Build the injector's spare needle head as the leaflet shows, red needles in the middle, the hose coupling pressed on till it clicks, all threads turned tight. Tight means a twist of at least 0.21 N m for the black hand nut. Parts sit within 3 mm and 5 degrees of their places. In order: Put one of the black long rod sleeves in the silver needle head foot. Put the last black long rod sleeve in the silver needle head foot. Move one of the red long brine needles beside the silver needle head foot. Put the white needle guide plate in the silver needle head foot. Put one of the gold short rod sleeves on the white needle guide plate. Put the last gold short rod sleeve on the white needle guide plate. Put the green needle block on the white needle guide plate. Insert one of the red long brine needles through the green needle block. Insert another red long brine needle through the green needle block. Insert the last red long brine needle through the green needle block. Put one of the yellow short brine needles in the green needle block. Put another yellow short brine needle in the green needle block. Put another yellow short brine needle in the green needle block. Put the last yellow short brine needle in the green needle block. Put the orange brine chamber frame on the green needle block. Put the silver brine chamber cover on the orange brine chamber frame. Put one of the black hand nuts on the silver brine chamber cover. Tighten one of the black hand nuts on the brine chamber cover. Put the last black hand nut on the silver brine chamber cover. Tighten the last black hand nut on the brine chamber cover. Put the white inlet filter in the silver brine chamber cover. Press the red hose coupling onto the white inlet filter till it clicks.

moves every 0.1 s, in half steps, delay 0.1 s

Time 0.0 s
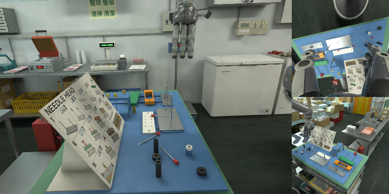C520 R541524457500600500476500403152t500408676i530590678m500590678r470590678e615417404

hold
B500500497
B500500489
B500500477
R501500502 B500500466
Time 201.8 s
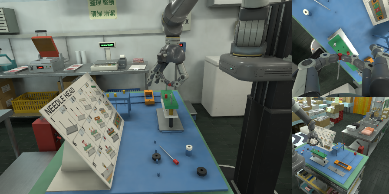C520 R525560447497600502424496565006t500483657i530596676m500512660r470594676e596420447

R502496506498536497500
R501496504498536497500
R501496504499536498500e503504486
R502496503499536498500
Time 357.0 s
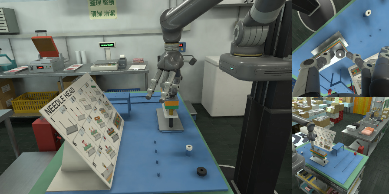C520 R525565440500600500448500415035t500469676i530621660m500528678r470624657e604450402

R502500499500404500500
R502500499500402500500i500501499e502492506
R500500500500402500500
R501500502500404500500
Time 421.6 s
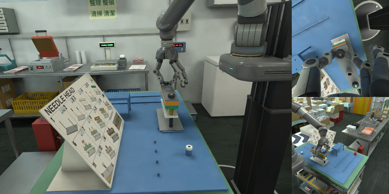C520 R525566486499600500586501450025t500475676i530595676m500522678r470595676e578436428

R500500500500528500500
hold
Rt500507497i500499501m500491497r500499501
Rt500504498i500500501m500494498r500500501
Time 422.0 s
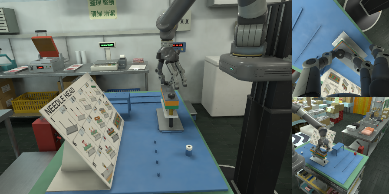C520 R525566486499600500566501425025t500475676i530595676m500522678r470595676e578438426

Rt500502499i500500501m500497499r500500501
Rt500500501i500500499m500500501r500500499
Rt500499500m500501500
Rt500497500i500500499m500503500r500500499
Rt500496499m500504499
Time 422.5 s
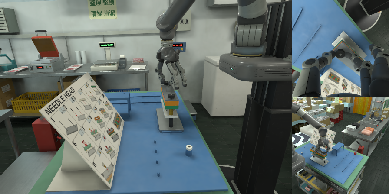C520 R525566486499600500567501425028t500473677i530594676m500524678r470594676e578438426

Rt500496500i500502499r500502499
Rt500498500i500514493r500514493
Ri500517491m500501500r500518491
R501500502500494500500i500521487r500522487
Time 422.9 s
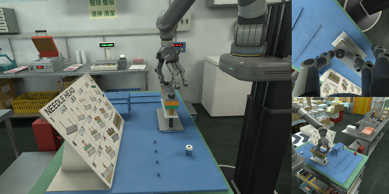C520 R525566486499600500567501425035t500469676i530602672m500528678r470602672e578438426

R501500502500484500500i500516489r500516489
R500500500500466500500i500512491r500511492
R500500500500448500500r500506495
R501500502500426500500i500504497
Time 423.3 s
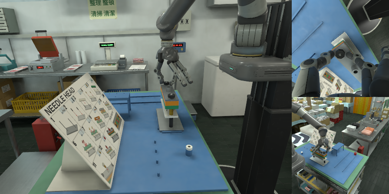C520 R525566486500600500580500440035t500469676i530622659m500528678r470623659e578437427

R501500502500408500500r500501499
R501500502500400500500
R501498502500398500500r500502498
R500498500500398500500
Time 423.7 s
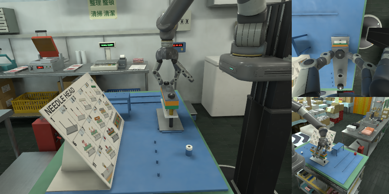C520 R525566486500600500600500506035t500469676i530625657m500528678r470623659e579433433

R498500501500400500500e504484528
R498500501500398500500
R499500503500396500500
R501500502500394500500
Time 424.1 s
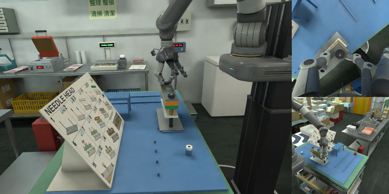C520 R525566486500600500566500575035t500469676i530625657m500528678r470623659e580429441

R500498500500394500500
R497498499500392500500
R498500501500392500500
R498500501498390501500
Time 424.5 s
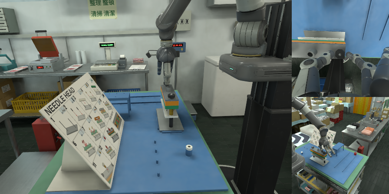C520 R525566487500600500490500599035t500469676i530625657m500528678r470623659e581425450

R500500500498388501500e505488533
R500500500500394500500
R501500497500432500500
R500500500500476500500
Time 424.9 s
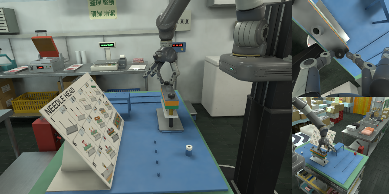C520 R524566486500600500421500562035t500469676i530625657m500528678r470623659e582422457

hold
hold
R499498498t500504500m500498501r500502498
R497498499501504502500t500506500m500496501
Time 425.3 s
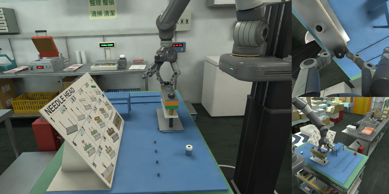C520 R525566487500600500419500558035t500469676i530625657m500528678r470623659e582422458

R498498501501510502500m500495500
R500498500500522500500t500501500m500494500
R500500500500540500500t500500499m500494499
R498500501500558500500t500503499m500499499
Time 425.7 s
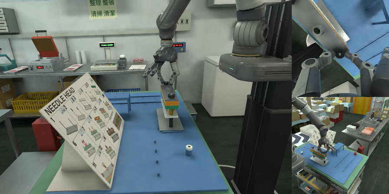C520 R524565486500600500427500568028t500472677i530625657m500523678r470622660e582422457

R501500502500584500500t500507498i500499501m500495498r500502498
R502500499500604500500t500510497i500495504m500491496r500498502
R502500499500608500500t500512497i500492507m500487496r500494505
R500500500500608500500t500510497i500493506r500492506e493516457
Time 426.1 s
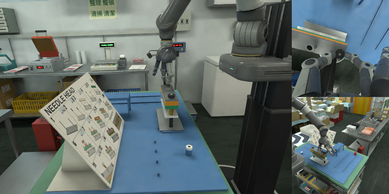C520 R525566486500600500485500599025t500474676i530622660m500522678r470620661e582423452

R500500500500608500500i500492506r500492506
R500500500500606500500i500491506r500494504
R500500500500606500500i500493505r500498501
R500500500500606500500i500492505
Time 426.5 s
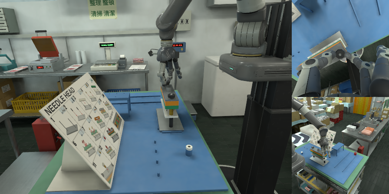C520 R525566486500600500563500578025t500474676i530611668m500522678r470607671e580427443

R500500500500606500500i500492505r500503498
R500500500500604500500
R500500500500602500500i500495503r500504497
R500500500500602500500e493528461
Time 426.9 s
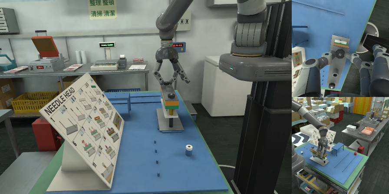C520 R525566486500600500600500508025t500474676i530603673m500522678r470605672e579432435

R499500498500602500500
R499500498500600500500
R499500498500590500500
R499500498500556500500
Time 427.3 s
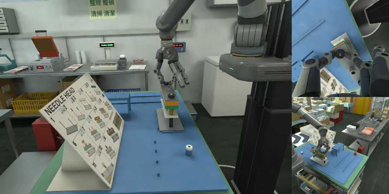C520 R525566486500600500578500437025t500474676i530601674m500522678r470602674e578437427

hold
hold
hold
Rt500505499m500493498r500503498
Rt500500501m500499500r500501500
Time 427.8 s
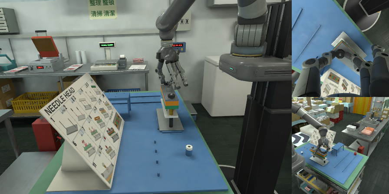C520 R525566486500600500566500425025t500474676i530601674m500522678r470602674e577439426

Rt500498500m500501500
Rt500497500m500503500r500501499
Rt500496499m500504500
Ri500502499m500504500
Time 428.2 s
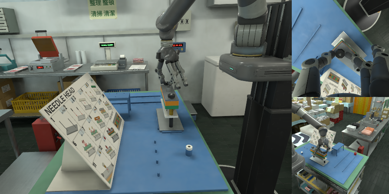C520 R525566486500600500567500425030t500471676i530601674m500525678r470602674e578438426

Rt500499500i500512493r500511493
Ri500517488r500516490
R501500502500496500500i500515489r500517487
R501500502500486500500i500509493r500512490
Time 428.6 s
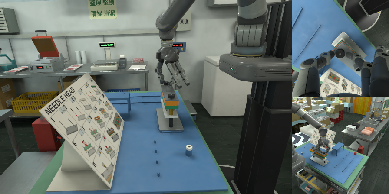C520 R525566486500600500567500426035t500470676i530613667m500528678r470614666e578439426

R500500500500470500500r500508493
R500500500500452500500r500509492
R501500502500432500500i500505496
R501500502500414500500i500505496r500505496
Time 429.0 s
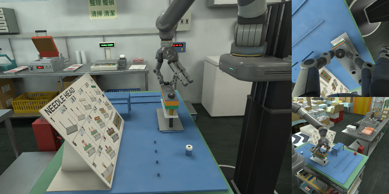C520 R525566486500600500585500448035t500470676i530620661m500528678r470621661e578437427

R501500502500402500500r500505496
R499498503500398500500r500503497
R500500500500398500500r500501499
R500500500500398500500r500501499
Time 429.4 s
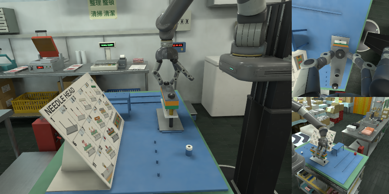C520 R525566486500600500598500520035t500470676i530624657m500528678r470624658e579432434

R501500502500398500500e506482530
R499498503500394500500
R498500501500394500500
R498500501500392500500
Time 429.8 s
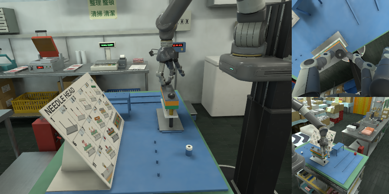C520 R525566487500600500553500585035t500470676i530624657m500528678r470623658e580428441

R500500500500392500500
R500498500498392501500
R500498500498392501500
R500500500500392500500
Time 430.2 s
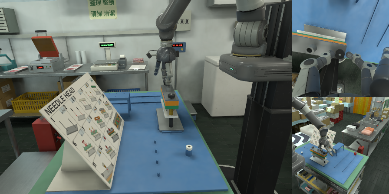C520 R525566487500600500473500596035t500470676i530624657m500528678r470623658e581424451

R499500498500392500500e503492527
R499500498500414500500
R500500500500458500500
R501500502500490500500
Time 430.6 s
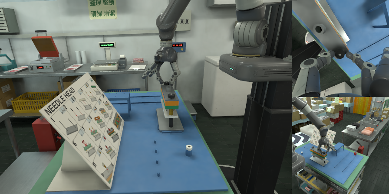C520 R524566486500600500417500556035t500470676i530624657m500528678r470623658e582422457

hold
hold
Rt500506500m500494500
R500500500500502500500
R500500500500510500500t500506500m500494500
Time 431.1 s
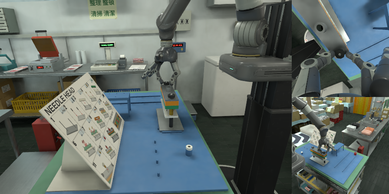C520 R525566486500600500417500556030t500472676i530624657m500525678r470623658e582422458

R498498501500522500500t500500499m500494500
R498500501500540500500t500504498i500499500m500495498r500501499
R500500500500558500500t500508497i500496503m500491496r500498501
R500500500500582500500t500512497i500493506m500488495r500494505
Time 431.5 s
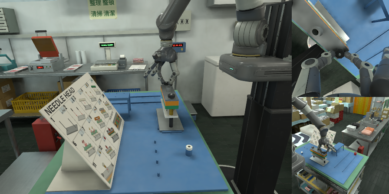C520 R525566487500600500432500573026t500472676i530623658m500522678r470623659e582422457

R500500500500600500500t500511497i500492506r500492506
R500500500500608500500i500492506r500493505
R500500500500608500500i500492506r500496503e494516456
R500498500500608500500i500492505r500499501
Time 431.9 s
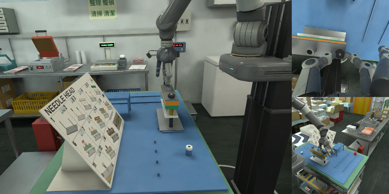C520 R525566486500600500501500600025t500474676i530614665m500522678r470608670e581424450

R500500500502608499500i500492505
R500500500502608499500i500492505m500487495
R500500500500604500500i500492505
R500500500501602502500i500492504r500499500
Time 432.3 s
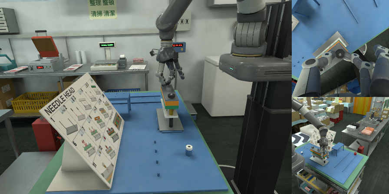C520 R525566486500600500574500567025t500474676i530605671m500522678r470609670e580429441

R500500500500604500500i500492504
R500500500500604500500
R500500500500600500500i500496502r500495503
R500498500500598500500r500493504
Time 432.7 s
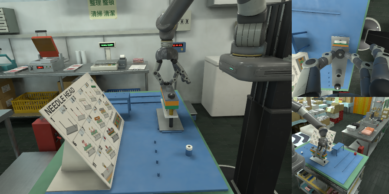C520 R525566486500600500600500494025t500475676i530596676m500522678r470607670e579433433

R500500500500600500500
R499500498500598500500
R499498498500568500500r500497501
R500500500500528500500e495510489
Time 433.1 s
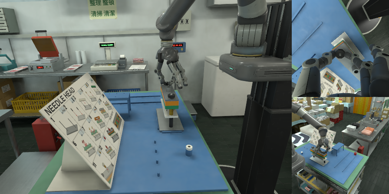C520 R525566486500600500571500429024t500475676i530595676m500522678r470601674e578438427

Rr500497501
Rr500496501
Rt500508497m500488496r500497501
Rt500504499m500494498r500501500
Rt500499500m500501500r500503499
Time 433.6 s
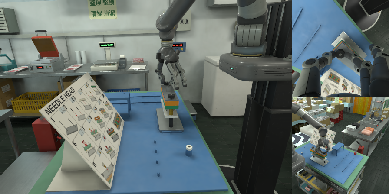C520 R525566486500600500566500425026t500474676i530595676m500523678r470597675e577439425

Rt500498500m500502500
Rt500497500m500503500
Rt500496500m500504500
Rm500503500
Rt500498500i500511494m500502500r500510495
Ri500519489m500501500r500517490
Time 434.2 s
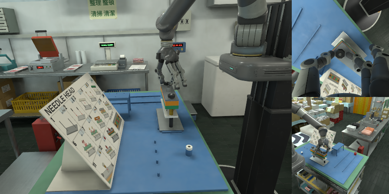C520 R525566486500600500566500425034t500470676i530595676m500527678r470598675e577439425

R500500500500492500500i500520488r500516490
R500500500500482500500i500518488r500514490
R501498502500466500500i500511492r500511491
R501498502500448500500i500507494r500508493
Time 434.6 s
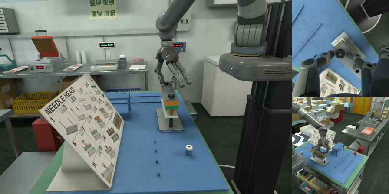C520 R525566486500600500574500432035t500469676i530619662m500528678r470618663e577438426

R501500502500428500500i500504497r500505496
R500500500500412500500
R500500500500402500500
R499500503500400500500
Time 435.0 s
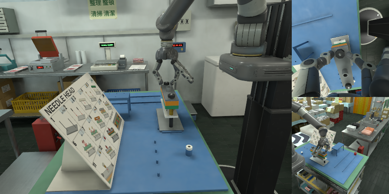C520 R525566486500600500599500485035t500469676i530624657m500528678r470625657e578435430

R501500502500400500500
R500498500500398500500
R500498500500396500500e507482532
R498500501500394500500
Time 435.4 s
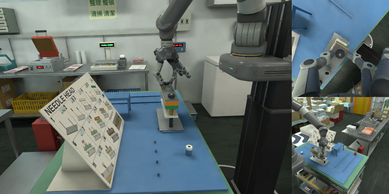C520 R525566486500600500581500559035t500469676i530624657m500528678r470625657e579430438

R498500501500394500500
R499500503500394500500
R501500502500392500500
R500500500500390500500
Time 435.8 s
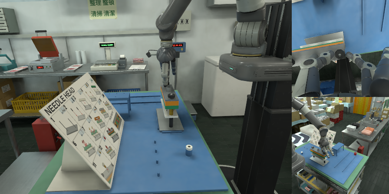C520 R525566487500600500512500599035t500469676i530624657m500528678r470625657e580426446

R499498498500390500500
R497498499500390500500e505488533
R498500501500402500500
R500500500500442500500
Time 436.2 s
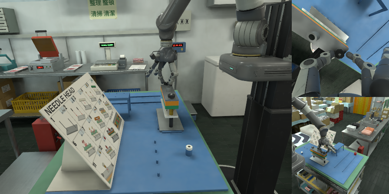C520 R524566487500600500434500575035t500469676i530624657m500528678r470625657e582423455

hold
hold
hold
Rt500506500m500495500
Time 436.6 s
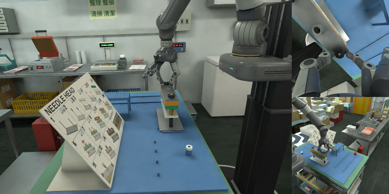C520 R524566487500600501422500563035t500469676i530624657m500528678r470624657e582422457

R501502502497502499500
R503502501497510499500t500506500m500495500
R500500500500522500500t500499500m500495500
R498500501500540500500t500502499m500498499
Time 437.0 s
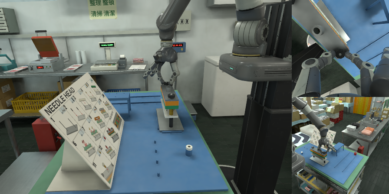C520 R525566487500600499426501567028t500473677i530624657m500524678r470624657e582422457

R500500500500558500500t500506498i500498502m500494498r500499501
R501500502500582500500t500510497i500494505m500490496r500495504
R502500499500602500500t500511497i500493506m500488496r500491508e498514461
R502500499500608500500i500492506
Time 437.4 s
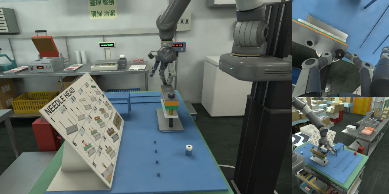C520 R525566487500600499470501595025t500473676i530621661m500522678r470621660e581423454

R500500500500608500500i500492506m500488496r500492506
R501500502500608500500i500492506r500492506
R501500502500606500500i500492505r500492505
R500500500500606500500i500492505r500493505
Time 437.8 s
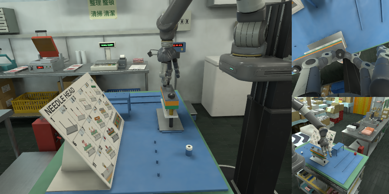C520 R525566486499600500550501586025t500474676i530611668m500522678r470611668e580427445

R500500500502604499500i500492505r500495503
R500500500500602500500i500492504r500496502e493526454
R500500500500602500500i500494503r500499500
R500500500500602500500i500496502r500497501
